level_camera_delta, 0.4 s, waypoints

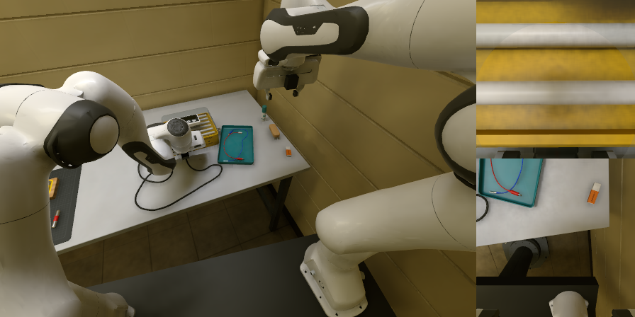R 147 358 619, 0 100 0, 98 0 22, 80. L -255 692 684, -18 87 45, 93 0 36, 50. Camera 1514, 0 74 68, 100 0 0

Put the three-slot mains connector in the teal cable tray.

R500500500 L501500498500500500450
